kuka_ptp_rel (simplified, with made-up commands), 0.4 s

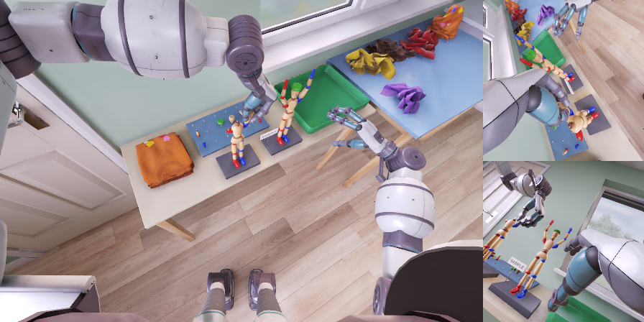R joints 9 21 21 88 116 -70 -89, 591 -353 895, 56 66 -50, 33 38 87, 119, tips 21 -14 152, 30 130 154, 6 130 154. L joints 98 31 -99 113 69 -70 25, 560 -22 1003, -7 37 -93, -50 79 35, 4, tips 22 -47 152, 33 -70 154, 8 -71 153. Torso joints 547. Base. Camera 121 0 1507, 47 0 -88, 1 -100 0

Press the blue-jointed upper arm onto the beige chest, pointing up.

R: PTP_REL {A1 -0.06, A2 -0.01, A3 0.01, A4 -0.06, A5 0.00, A6 -0.03, A7 -0.05}
L: PTP_REL {A1 0.07, A2 -0.12, A3 0.14, A4 -0.04, A5 0.20, A6 -0.15, A7 0.00}
L: GRIP(3.5)
L: SET_thumb({thumb_x -1.9, thumb_y 19.6, thumb_z 7.1})
L: SET_index({index_x 1.9, index_y -9.3, index_z 3.0})
L: SET_middle({middle_x 0.1, middle_y -9.1, middle_z 3.9})
